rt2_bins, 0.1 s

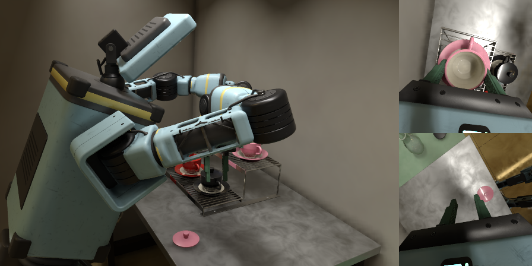R 333 -208 222, -11 -32 -94, -94 34 -1, 40. L 635 25 201, -1 -35 -94, -100 2 0, 82. Base. Camera -167 -974 666, 47 82 -32, 87 -49 3

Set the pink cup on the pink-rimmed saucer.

0 128 128 128 128 128 128 163 128 128 128 128 128 128 17 128 128 128
